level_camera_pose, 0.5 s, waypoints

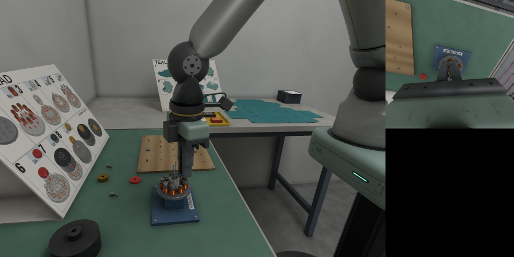R -6 250 409, 0 100 0, 44 0 -90, 9. Base. Camera 1133, 1 35 94, 100 -4 0
R498563352500600500544500410009 B500500500

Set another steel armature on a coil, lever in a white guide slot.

R498563352500600500544500410006
